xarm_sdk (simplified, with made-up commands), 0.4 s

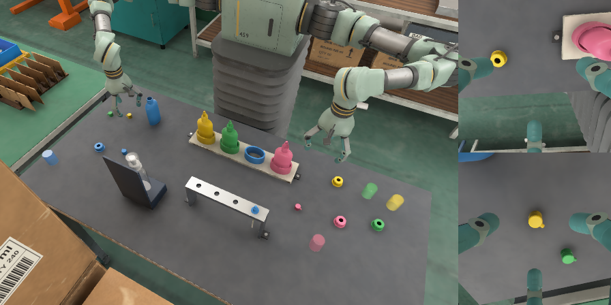R 407 -406 60, 0 0 -100, 66 -75 0, 77, tips 0 -47 147, 40 23 147, -41 23 147. L 374 353 180, 0 0 -100, 43 -90 0, 91, tips 0 53 147, 46 -27 147, -46 -27 147. Base. Camera 1011 325 861, -56 -26 -79, -43 90 1
right.set_servo_cartesian([406.6, -405.8, 60.2, 180.0, -0.1, 41.1])
right.set_gripper_position(463)
right.move_thumb(0.0, -46.9, 146.5)
right.move_index(40.3, 23.1, 146.8)
right.move_middle(-40.5, 23.4, 146.7)
left.set_servo_cartesian([373.6, 352.9, 179.6, 179.8, 0.1, 25.4])
left.set_gripper_position(542)
left.move_thumb(0.0, 53.5, 146.9)
left.move_index(45.8, -26.6, 146.8)
left.move_middle(-46.3, -26.9, 146.7)
base.move(0.0, 0.0, 0.0)

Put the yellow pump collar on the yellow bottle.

right.set_servo_cartesian([406.6, -405.5, 60.3, 180.0, -0.1, 41.1])
right.move_thumb(0.0, -46.7, 146.8)
right.move_index(40.6, 23.4, 146.9)
right.move_middle(-40.4, 23.1, 146.8)
left.set_servo_cartesian([347.0, 436.6, 105.4, 180.2, 0.1, 25.4])
left.set_gripper_position(543)
left.move_thumb(0.0, 53.7, 146.9)
left.move_index(45.9, -26.7, 146.1)
left.move_middle(-46.6, -27.2, 146.7)
base.move(0.0, 0.2, 0.0)
